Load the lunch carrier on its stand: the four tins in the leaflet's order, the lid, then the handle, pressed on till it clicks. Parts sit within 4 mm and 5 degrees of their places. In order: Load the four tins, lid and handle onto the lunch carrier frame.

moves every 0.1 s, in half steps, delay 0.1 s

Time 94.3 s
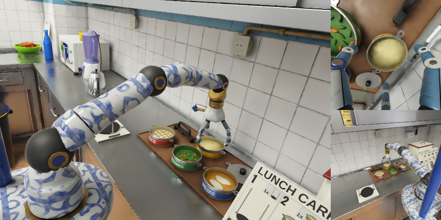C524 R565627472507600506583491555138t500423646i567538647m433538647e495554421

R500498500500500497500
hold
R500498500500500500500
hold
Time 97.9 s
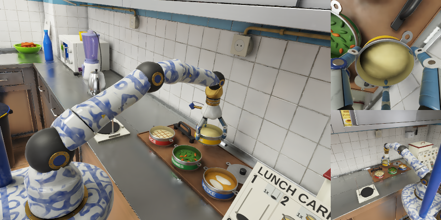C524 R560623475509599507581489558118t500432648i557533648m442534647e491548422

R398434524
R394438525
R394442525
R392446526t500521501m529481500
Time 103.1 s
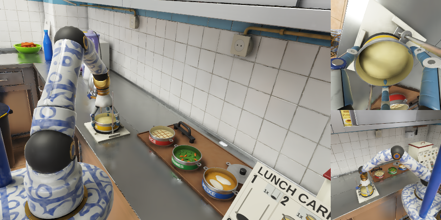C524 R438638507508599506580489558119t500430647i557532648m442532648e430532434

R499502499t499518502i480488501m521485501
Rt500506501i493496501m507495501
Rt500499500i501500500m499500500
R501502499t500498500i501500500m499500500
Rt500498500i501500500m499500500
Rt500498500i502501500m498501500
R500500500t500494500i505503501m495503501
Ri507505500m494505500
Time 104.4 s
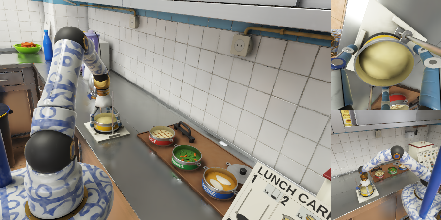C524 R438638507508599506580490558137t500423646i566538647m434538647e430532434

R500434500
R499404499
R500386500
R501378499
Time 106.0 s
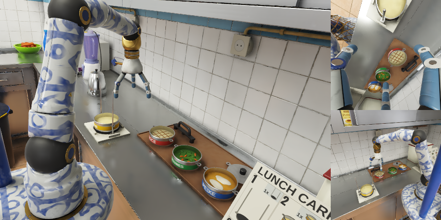C524 R476587479505600505581493558137t500423646i566539647m434538647e442510402

R598532429
R596538430497502503500
R595542429
R593546430497502500500
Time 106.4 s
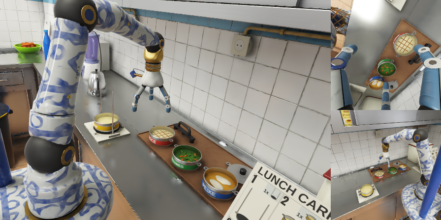C524 R497594464503600503582496557137t500423646i566539647m434538647e448510398

R593548430497502500500
R592550432499502501500e536514519
R593550433499502501500e543518521
R592552434497502500500
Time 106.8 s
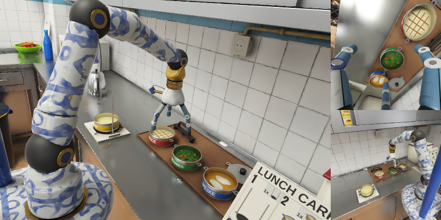C524 R518605448501600502583498556137t500423646i566539647m434538647e456512400

R592552432499502501500
R592550432
R592548432499502499500
R592548432
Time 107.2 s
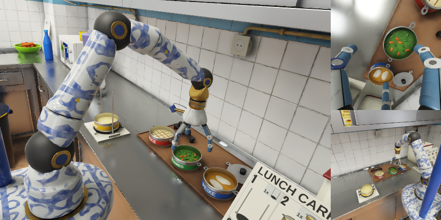C524 R538616433500600501583500555137t500423646i566539647m434538647e469518403

R592546432499500499500
R587540436
R577534445
R558524459
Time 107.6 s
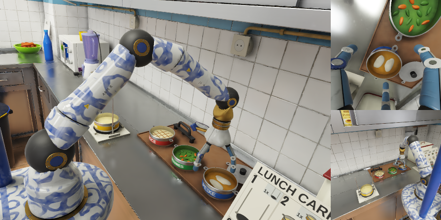C524 R557626419499600500584501555137t500423646i566539647m434538647e484527403

R537516472
R516508488
R504500499
hold
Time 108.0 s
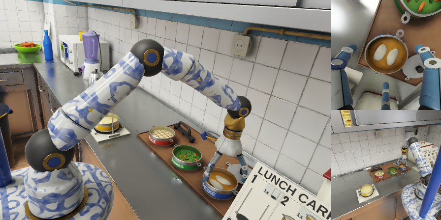C524 R564629414500600500584500555137t500423646i566539647m434538647e491532401

hold
R501520501500496500500
R501538501500492500500
R503544500500494500500
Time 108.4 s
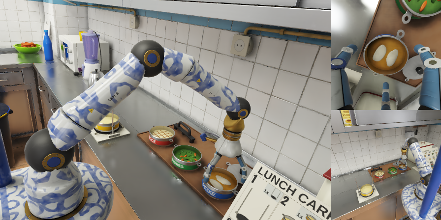C524 R564632414500600500582500557137t500423646i566539647m434538647e492532401

R501540499
R500534500
R499526501
R499514501
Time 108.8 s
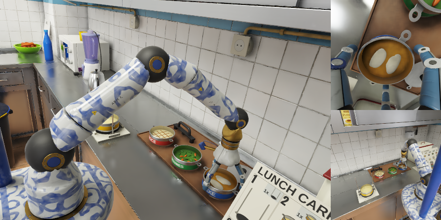C524 R565640414500600500581500558137t500423646i566539647m434538647e495536402

R499504499
hold
R500500500
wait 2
Rt500507501i496497500m504498500
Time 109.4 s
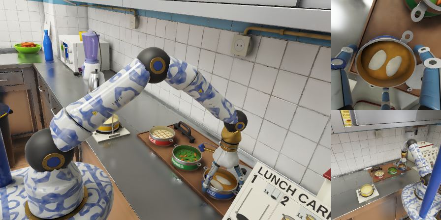C524 R564641414500600500581500558137t500423646i566539647m434538647e495537402

Rt500512501i491495500m509495500
Rt500512500i490494499m509495499
Rt500508500i491495500m509495500
Rt500500501i496498501m504498501
Rt500509503i484490503m516490503
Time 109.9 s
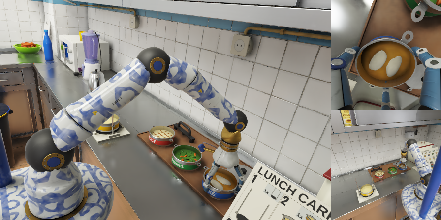C524 R564642414500600500581500558121t500432646i559534646m441534646e495537402

Rt500520503i472484502m528483502
Rt500523501i470483500m530482500
R500484500
R500458500t500522501
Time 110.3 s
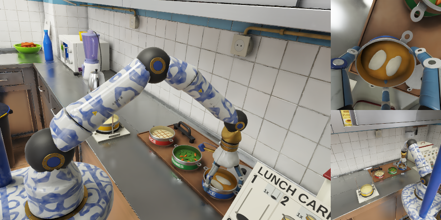C524 R564641414500600500581500558118t500432648i557533647m442533648e495537402

R488430508i471483500
R470414521e454458503
R451414535
R436420549
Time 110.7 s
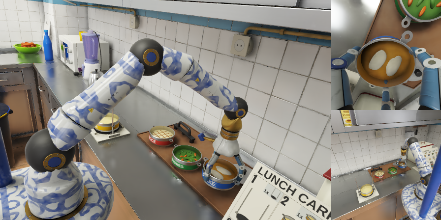C524 R562629416500600500581500558118t500432648i557533648m442533648e489530402

R424426557
R420432563
R417440563
R416444565m529481499
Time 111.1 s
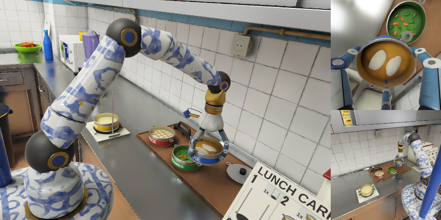C524 R546613428501600500581499558118t500432648i557533648m442534648e474520402

R414446566
R413448567
R413450567
R413452567
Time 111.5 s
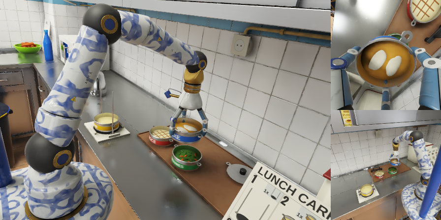C524 R528601442501600500581499558118t500432648i557533648m442533648e461514401

R411454569
R410456567
R410456567
R413458567
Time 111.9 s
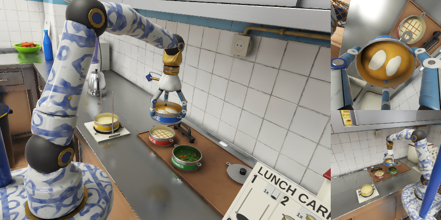C524 R508591457501600500581499558118t500432648i557533648m442533648e453511399

R411460569
R410462567
R408464568i472482499m529480499
R408466568
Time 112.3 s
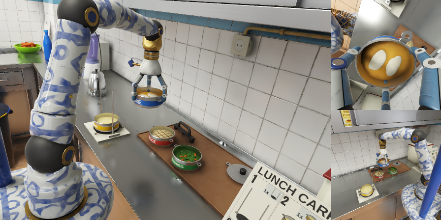C524 R489583472501600500582499558118t500432648i557533648m442533648e448511402

R408470568
R407474567e473518542
R405480568e473522548
R404488570501498501500e474526552
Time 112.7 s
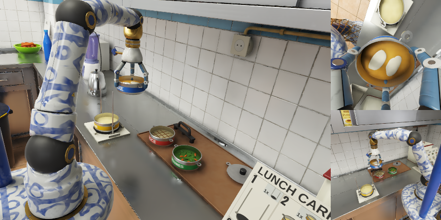C524 R468576487501600500582500558118t500432648i557533648m442533648e443514409

R408498568
R411508563
R425514554
R444516539
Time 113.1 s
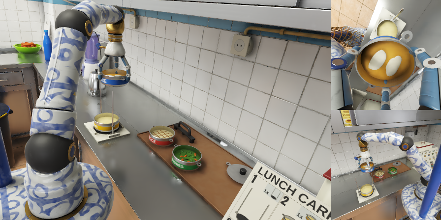C524 R448576502500600500581500558118t500432648i557533648m442533648e437521421

R467512524
R487504509
Rm528479499
hold
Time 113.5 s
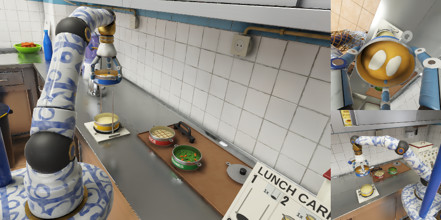C524 R439579508500600500581500558118t500432648i557533648m442533648e435525427

hold
R497528497
R493556495
R493558495
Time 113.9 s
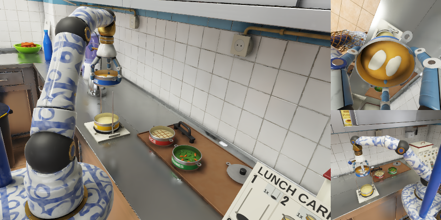C524 R439581507500600500581500558118t500431647i557533648m442532648e434525426

R499548496
R501538499i473482500
R501528499
R500530500
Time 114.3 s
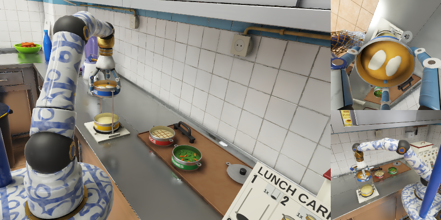C524 R438593507500600500581500559118t500431647i557533648m442532648e434524426

R501540499
R500560500
R500578500
R500588500
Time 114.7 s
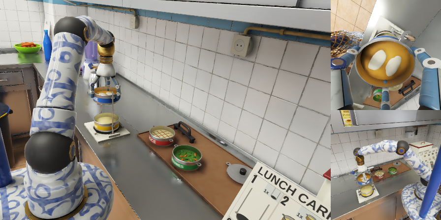C524 R438603507500600500581500559118t500431647i557532648m442532648e434525427

R501586499
R500568497
R499548499
R500532500i474482499
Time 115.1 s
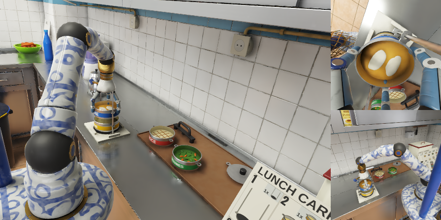C524 R438621507500600500581500558118t500431647i557532648m442532648e433529431

R500520500
R501508499
hold
R500500500
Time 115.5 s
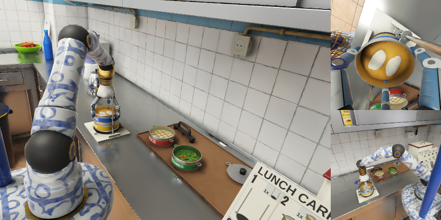C524 R438627507500600500581500559118t500431647i557532648m442532648e433530432

hold
R500502500t499517502i481486501m522485501
Rt500506501i493495501m507495501
Rt500499500i501500500m499500500
Rt500499500i501501500m499501500
Rt500499500i501501500m499501500
Rt500498500i502501500m498501500
Rt500494500i505503500m495503500
Rt500493500i507504500m494504500
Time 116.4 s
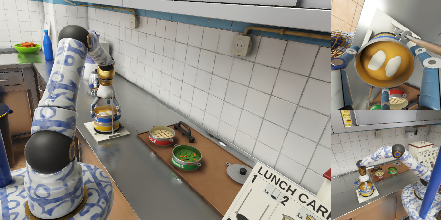C524 R438627507500600500581500559124t500428647i559534648m439534647e433531433

Rt500496500m496503500
Rt500500499i503502499
hold
Rm500501499
hold
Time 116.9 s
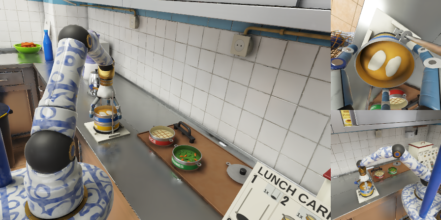C524 R438627507500600500581500559137t500423646i566538647m434538647e433531433

hold
R500468500t500500501
R500432500
R500402497
R500386497
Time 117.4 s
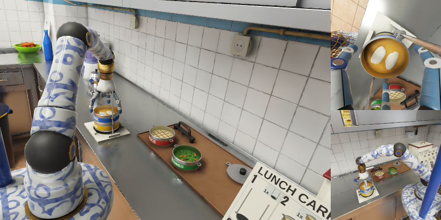C524 R438617507500600500581500559138t500423647i567538647m433538646e434529430

R503386497
R509394495
R532414482
R560436465
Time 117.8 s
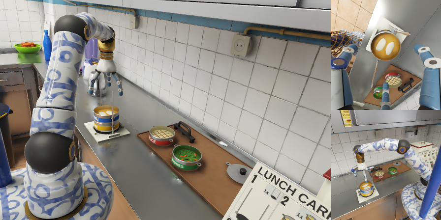C524 R440593506500600501581500559138t500423647i567538647m433538646e434524425

R588462448
R603484438
R609502435
R609514435
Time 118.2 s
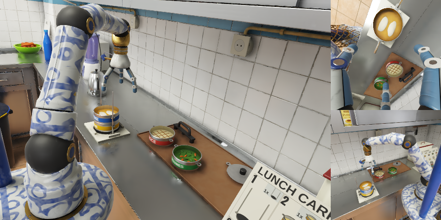C524 R460587495500600501581500559138t500423647i567538647m433538646e440517416

R607528437
R604538439
R601550442499502499500
R597558443e524504500
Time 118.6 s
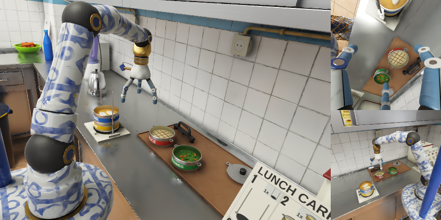C524 R483594481500600500581500559138t500423647i567538647m433538646e447514409

R592564444
R591568446
R592570444
R592568444
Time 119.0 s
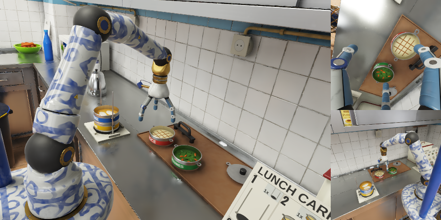C524 R503608469500600500581500558138t500423647i567538647m433538646e454516410

R594564443
R595560445
R592554447
R582546451
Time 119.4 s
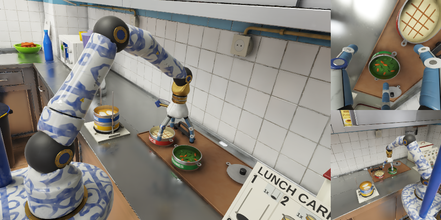C524 R524622457499600500581501558138t500423647i567538647m433538646e466521412

R563532463
R543520473
R522510486
hold
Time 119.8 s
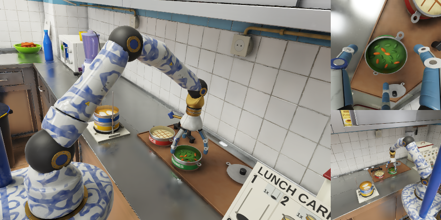C524 R536629449500600500581500558138t500423647i567538647m433538646e475526412

hold
hold
R500518500
R499538501
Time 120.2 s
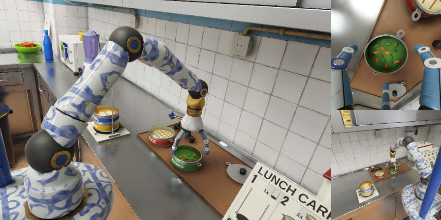C524 R537629449500600500581500558138t500423647i567538647m433538646e476526412

R500544503
R501540501
R499534499
R500526500
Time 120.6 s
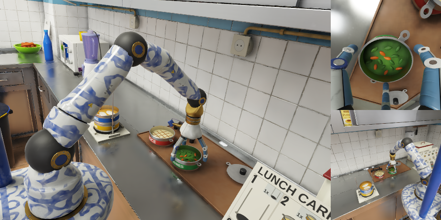C524 R537639449500600500581500558138t500423647i567538647m433538646e478530415

R500514500
hold
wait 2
Rt500505500i495498500m506497501
Rt500511500i490495500m510494501
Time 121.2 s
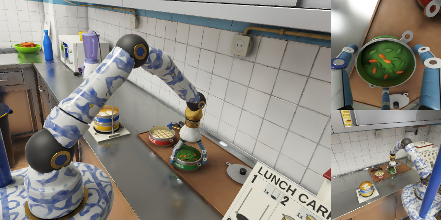C524 R537641449500600500581500558137t500423647i566538647m434538646e479531416

Rt500511499i490495500m511494500
Rt500508500i491495500m509495500
Rt500500501i495497501m504498501
Rt500509503i483490502m516491502
Rt500520503i472483501m528484501
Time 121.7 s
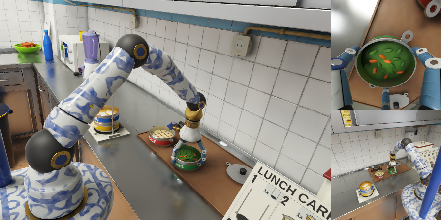C524 R537641449500600500581500558121t500431647i559534646m441534646e479531416

Rt500523502i469482500m531482500
R499484499
R497456500
R488428505
